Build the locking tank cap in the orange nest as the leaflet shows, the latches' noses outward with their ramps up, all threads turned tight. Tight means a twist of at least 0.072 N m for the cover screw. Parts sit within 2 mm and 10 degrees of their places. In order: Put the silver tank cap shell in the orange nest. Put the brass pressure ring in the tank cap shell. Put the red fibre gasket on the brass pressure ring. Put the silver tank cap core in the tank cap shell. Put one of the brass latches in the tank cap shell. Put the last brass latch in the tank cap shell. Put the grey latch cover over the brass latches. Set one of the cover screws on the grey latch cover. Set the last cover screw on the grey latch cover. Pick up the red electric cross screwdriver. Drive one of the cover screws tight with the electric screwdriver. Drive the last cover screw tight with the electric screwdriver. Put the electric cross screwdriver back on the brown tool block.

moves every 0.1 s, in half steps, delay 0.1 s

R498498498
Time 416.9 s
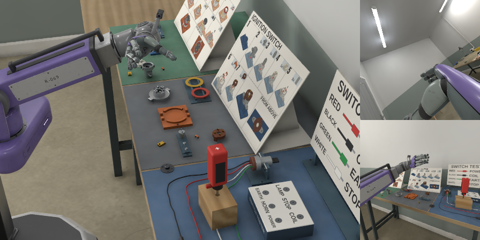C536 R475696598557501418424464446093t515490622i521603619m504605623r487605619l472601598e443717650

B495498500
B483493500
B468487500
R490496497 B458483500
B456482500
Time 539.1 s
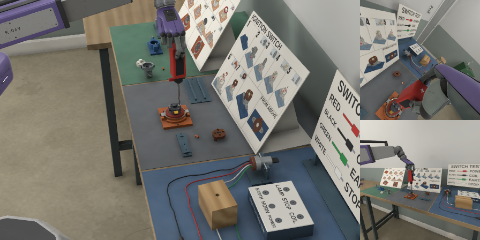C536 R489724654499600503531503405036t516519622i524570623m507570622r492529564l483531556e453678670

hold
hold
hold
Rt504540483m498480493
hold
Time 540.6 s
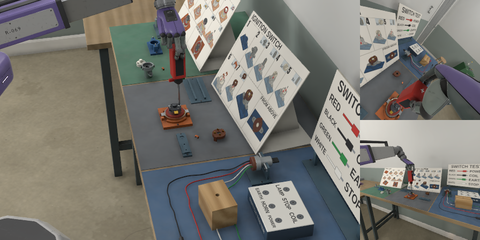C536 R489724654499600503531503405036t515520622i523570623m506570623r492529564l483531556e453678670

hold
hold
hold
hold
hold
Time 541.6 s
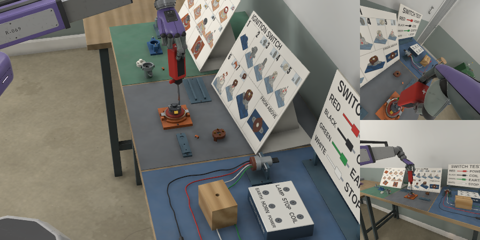C536 R489725654499600502533502405034t503521621i525567622m509572623r492529564l483531556e453678670

Rt523540483i497485496m496475490
Rt525541483
Rt527541482
Rt528542482
hold
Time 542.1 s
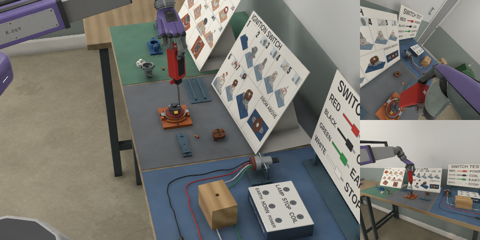C536 R489725654500600502534502406033t501521620i525566622m510572623r492529564l483531556e452678670

Rt528542481i496484495m495474489
hold
hold
hold
R496498498
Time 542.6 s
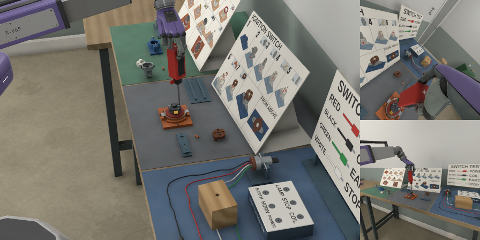C536 R489725654500600502534502406034t503520621i524566622m510572623r492529564l483531556e452678670

R496494498
R496494498500500500500
R496494498500494500500m495473488
R498494498502488502500
R498494498502480502500
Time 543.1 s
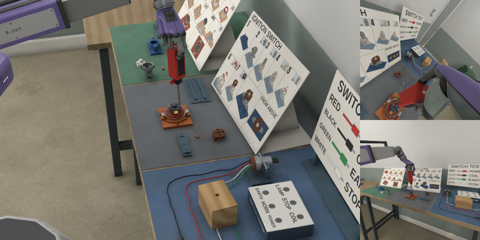C536 R489725654499600502539502408034t505520621i524567622m509572623r492529564l483531556e451678669

R498492498500474500500m496474489
R496492498500470500500
R498492498500468500500m498476490
R498492498500468500500t520544479m501479491
R498492498500470500500
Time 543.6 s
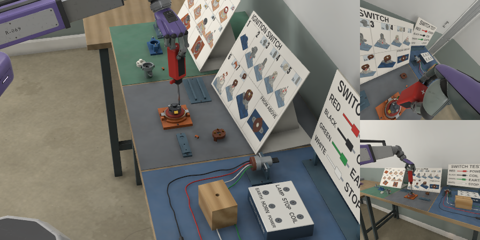C536 R489725654498600502563503422036t514518622i522569623m504570623r492529564l483531556e445678665

R498492498500474500500t515543480i498480494m500480492
R498492500500482498500
R498492500500490498500
Rt508541481i499478494
hold
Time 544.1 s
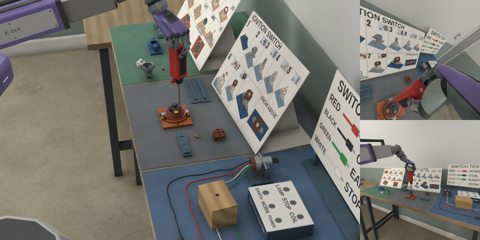C536 R489724654498600501576502436035t523520622i522571623m505569623r492529564l483531556e442678662

Rt506541482m500482492
R496492498502502500500
Rt504541482
hold
R498492498t503541482
R498492498500500500500
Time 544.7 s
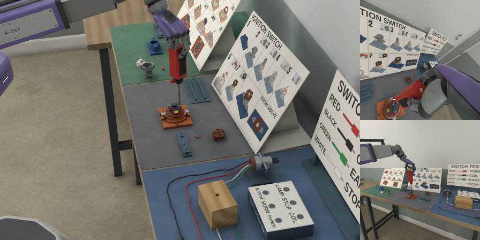C536 R489724654498600502577503436035t522520622i522571623m504569622r492529564l483531556e442678662

R498494498500496500500t502541482m501482492
R498494498500488500500
R498494500500478500500t501540482
R498494500500472500500
R498496500502470500500t499540483
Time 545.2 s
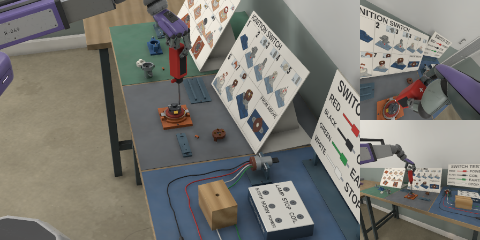C536 R489724654497600501583503444035t523520622i522571623m506568622r492529564l483531556e442678660

R496494498502472498500
R496494498500480498500t498540483
R496494498500488500500
Rt498540483
R498496498502498500500
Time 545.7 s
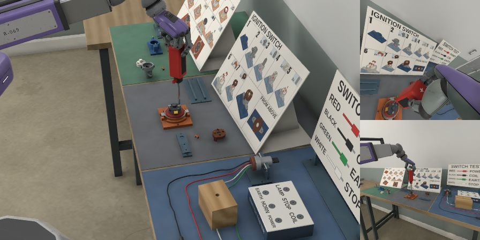C536 R489724654497600501592503460035t519520622i522571623m506569623r492529564l483531556e439678656

hold
Rt500540483i499479494m500480492
hold
R496488498500502498500
R494480497500506498500
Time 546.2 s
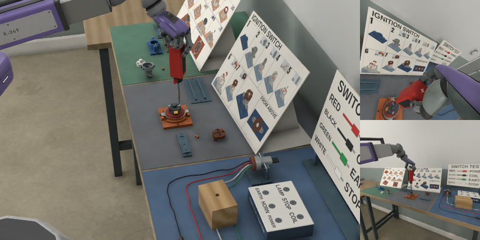C536 R489723654497600501592503460036t514520622i524570623m507571623r492529564l483531556e439677656

R492476497500516500500
R488480497498526500500m498478490
R486482496498534500500
R484486496500538500500
R484488496500540500500
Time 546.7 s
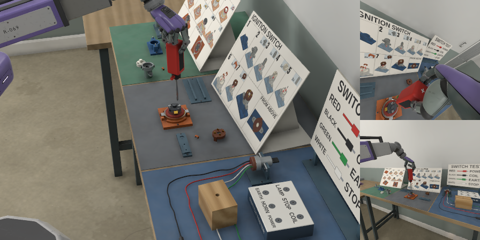C536 R487720654498600501582502443036t513520622i524570623m507571623r492529564l483531556e439675659

R485490494500540500500
R485490494500540500500
R484492496500540500500
R484494496500540500500t506540483
R484498496500540500500
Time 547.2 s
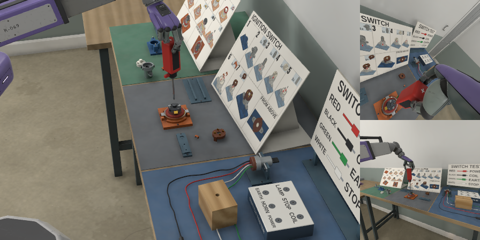C536 R484718653499600502556502417036t513520622i524570623m507571623r492529564l483531556e442673666

R485500494500538500500
R486502496500534502500
R488504497500524502500
R492504497500516500500
R494502497
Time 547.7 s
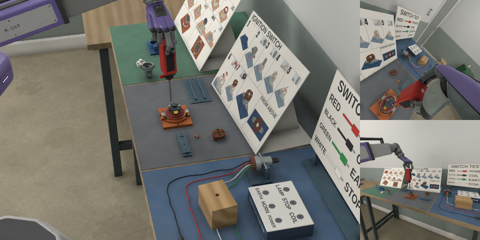C536 R481720652500600502533502406036t514520622i524570623m507571623r492529564l483531556e445674669

hold
hold
hold
R500502500500500504500t507540483
R500508500
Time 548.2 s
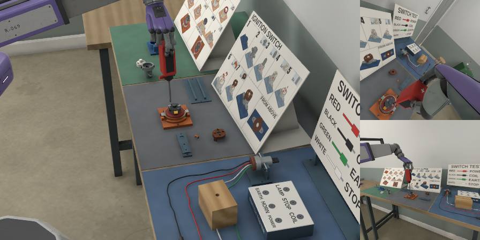C536 R481720652500600502532502405036t514520622i524570623m507571623r492529564l483531556e445675669

R500512500500500504500
R498510498
R498508498
R498508498
R496510498
